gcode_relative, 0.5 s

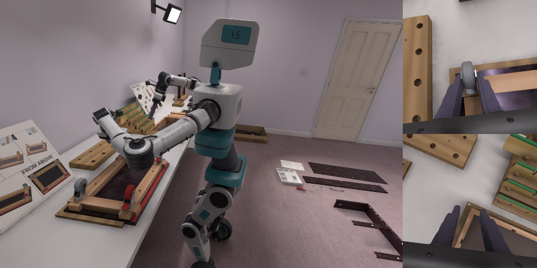R 483 -58 170, 31 15 -94, 43 -90 0, 40. L 456 248 82, 10 -52 -85, -98 -18 -1, 28. Base. Camera -173 984 569, 26 -88 -39, -95 -31 6

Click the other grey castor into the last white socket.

T2 G91 G1 X-0.5 Y-0.7 Z21.9 A0.0 B0.0 C0.0 S0.1
